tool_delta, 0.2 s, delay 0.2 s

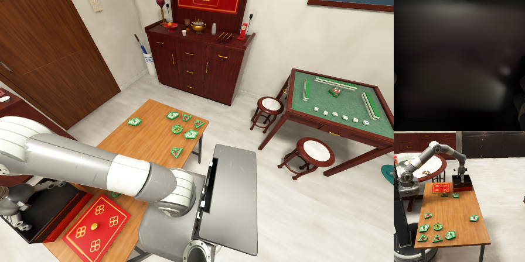R -730 709 101, 1 100 1, -43 2 -90, 152, tips 0 -93 173, 30 92 176, 0 92 176, -30 90 177. Base. Head -76 53. Camera 812, 0 80 60, 100 0 0

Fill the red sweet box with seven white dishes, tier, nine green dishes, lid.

R501499446500500500500t500498498i500500500m500500500r500501500 B500500500
